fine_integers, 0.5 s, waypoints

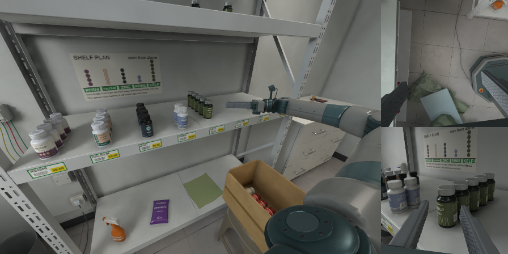R 543 -685 865, 86 50 -9, 48 -86 -18, 55. L 503 549 1105, 0 0 -100, 0 -100 0, 128. Base. Head -40 28. Camera 122 -60 1107, 68 -57 -46, -64 -77 0
54312,-68488,86476,-19947,-3401,-17373,5458,50260,54950,110519,31411,16,-17,12800,0,0,0,-6997,4803

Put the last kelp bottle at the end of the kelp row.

44824,-69789,75449,-22901,5097,-15900,6419,50291,54910,110522,31409,11,-11,12800,-8,-10,-3,-6994,4804
